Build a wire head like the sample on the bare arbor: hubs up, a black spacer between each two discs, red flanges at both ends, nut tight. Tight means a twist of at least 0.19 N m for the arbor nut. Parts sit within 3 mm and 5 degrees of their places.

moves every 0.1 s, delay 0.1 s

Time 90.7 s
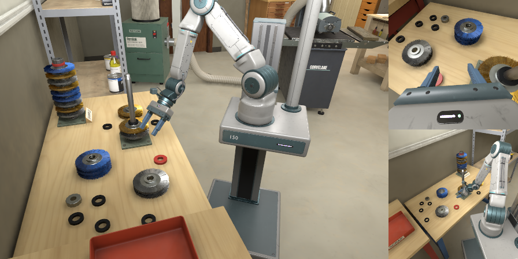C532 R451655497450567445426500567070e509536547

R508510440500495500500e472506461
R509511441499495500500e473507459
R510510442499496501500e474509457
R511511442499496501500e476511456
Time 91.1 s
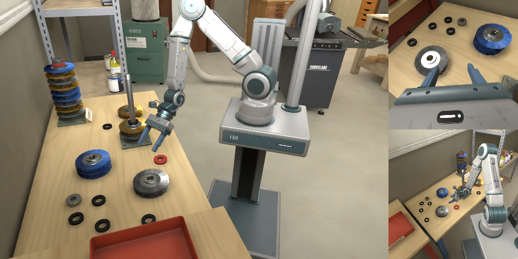C532 R454660470455567441421501561070e498538532

R511511443499497501500e478512456
R510511447498497501500
R508508461498498501500
R506505475
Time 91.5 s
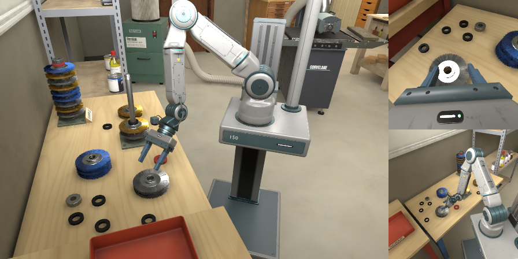C532 R459664448457565437418500557070e489542515

R503502488
hold
hold
hold
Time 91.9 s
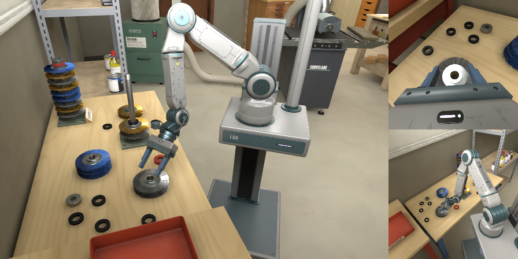C532 R460665443457564437418500557070e487544509

hold
R500509500
R500518500
R500521500
